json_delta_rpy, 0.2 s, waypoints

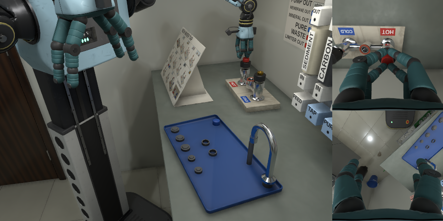R 366 -187 445, 0 0 -100, 0 100 0, 112, tips 19 -66 131, 19 66 131, -19 66 131, -19 -66 131. L 275 687 180, 0 0 -100, -69 72 0, 0, tips 19 7 131, 19 -8 131, -19 -8 131, -19 8 131. Base. Camera 717 -435 586, -56 66 -51, 79 61 -7

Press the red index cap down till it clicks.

{"right": {"position": {"x": 0.1, "y": 0.2, "z": -0.1}}, "left": {"position": {"x": -1.9, "y": -1.5, "z": -3.0}, "rotation": {"roll": 0.0, "pitch": 0.3, "yaw": 0.0}, "thumb": {"thumb_x": 0.0, "thumb_y": -6.0, "thumb_z": -3.0}, "index": {"index_x": 0.0, "index_y": 8.4, "index_z": -4.5}, "middle": {"middle_x": 0.0, "middle_y": 9.5, "middle_z": -4.5}, "ring": {"ring_x": 0.0, "ring_y": -8.4, "ring_z": -4.5}}}
